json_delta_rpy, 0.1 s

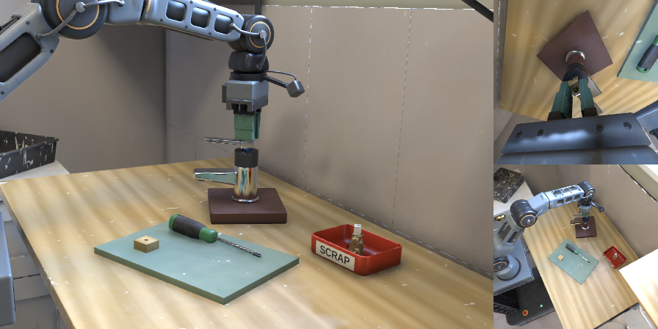R 627 90 1008, 0 0 -100, -68 -73 0, 16. Camera 154 -977 1244, 39 89 -25, 92 -40 2

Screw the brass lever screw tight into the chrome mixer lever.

{"arm": {"rotation": {"roll": 0.0, "pitch": 0.0, "yaw": 12.2}}}
